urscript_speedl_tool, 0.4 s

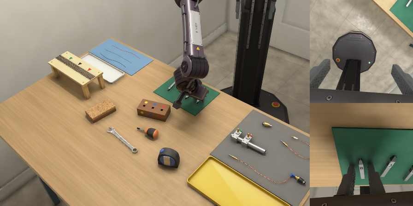R 102 934 992, 30 86 41, -81 0 58, 22. L 324 665 1151, 0 100 0, -99 0 16, 110. Camera 1755, -6 69 72, 100 8 0

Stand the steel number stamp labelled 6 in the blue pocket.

speedl(in_tool([-0.035, 0.078, -0.048, 0.00, 0.00, 0.00]), a=5) # right
rq_move(205) # right
speedl(in_tool([0.001, -0.001, 0.000, 0.00, 0.00, 0.00]), a=5) # left
rq_move(0) # left
